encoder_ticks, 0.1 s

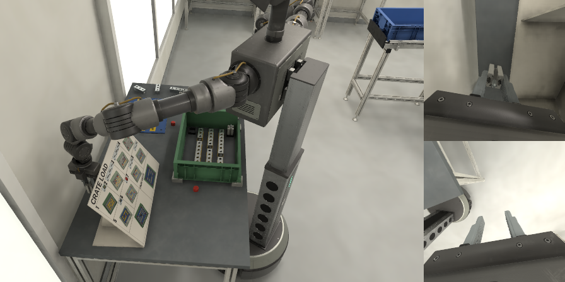R joints 98 85 -124 108 -65 -7 -91, 331 -569 110, 0 0 -100, 38 -93 0, 46. L joints 88 61 -122 65 -58 13 27, 479 629 86, 0 0 -100, -95 -33 0, 29. Torso joints 871. Base. Camera -318 1068 1096, 36 -63 -68, -85 -53 5
3161,3014,638,3271,1313,1967,1007,46,3049,2746,655,2786,1387,2194,2350,29,871,0,0,2048

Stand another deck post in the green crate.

3157,3013,635,3268,1320,1966,1005,46,3088,2748,631,2814,1376,2192,2363,0,874,0,0,2048
